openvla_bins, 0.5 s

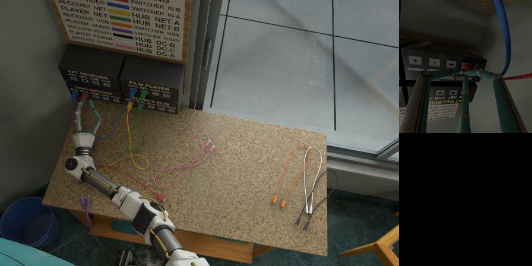R -478 -127 1394, -10 -94 33, -92 -4 -39, 13, tips 0 -22 200, 8 6 200, -6 4 200. Base. Camera 1419, 8 -44 -89

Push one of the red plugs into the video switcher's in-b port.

127 138 123 128 128 128 30 128 131 128 128 130 127 125 130 128 128 128 128
